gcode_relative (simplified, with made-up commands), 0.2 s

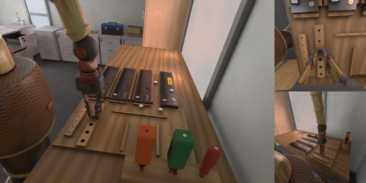R 420 -124 52, 0 0 -100, 96 -28 0, 22. Base. Camera 494 -615 487, 18 81 -55, 98 -17 6

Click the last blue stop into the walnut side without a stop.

G91 G1 X-0.6 Y0.7 Z-3.1
